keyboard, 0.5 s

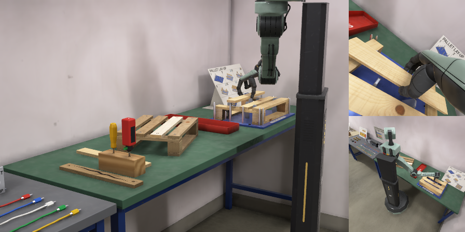R 435 508 2976, 0 100 0, -82 0 57, 49, tips 19 21 149, 31 89 150, 9 89 150, -13 52 67. Base. Camera 1496, 0 21 98, 100 0 0

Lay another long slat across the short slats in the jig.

> f27 x15
